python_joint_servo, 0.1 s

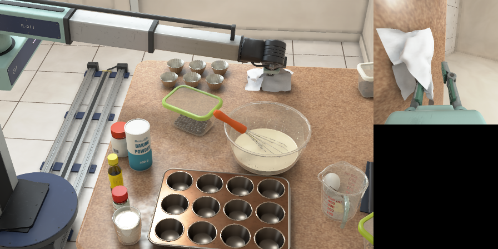R joints 4 86 248 248 45 -90 -6, 1002 90 954, 0 71 -70, 0 70 71, 27. Torso joints 690. Base. Camera 933 -1505 1988, -11 77 -63, 99 12 -3
arm.servo_j([0.076, 1.501, 0.248, 0.248, 0.791, -1.574, -0.103])
arm.gripper.move(0.027)
torso.move(0.690)
base.move(0.000, 0.000, 0.000)

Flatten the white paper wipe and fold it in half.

arm.servo_j([0.086, 1.510, 0.248, 0.248, 0.791, -1.588, -0.104])
